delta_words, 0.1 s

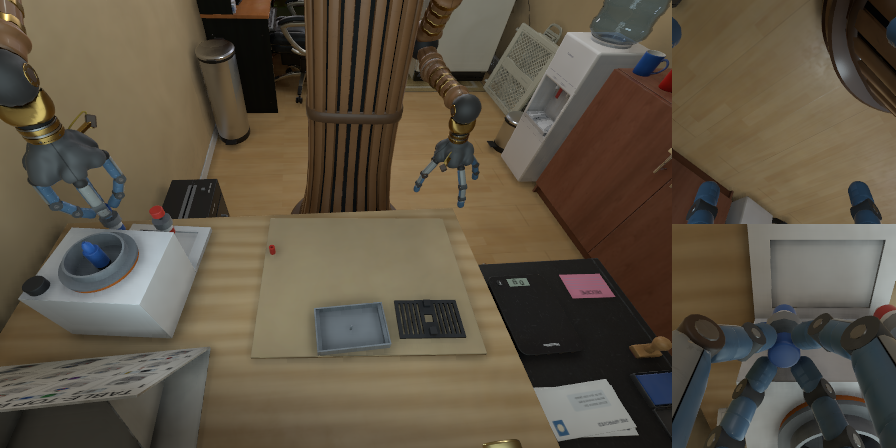R -501 520 479, 0 100 0, 68 0 -73, 25, tips 0 -22 179, 22 0 179, 0 22 180, -22 0 179. L 422 740 841, 11 99 0, -97 10 -22, 195, tips 0 110 179, 110 0 179, 0 -110 179, -110 0 179. Base. Camera 1492, 3 76 65, 100 -4 0

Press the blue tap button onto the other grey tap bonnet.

R down 2 away 1 tipaway 0 open 3t500498499i502500499m500502499r498500499 L right 0 B500500500
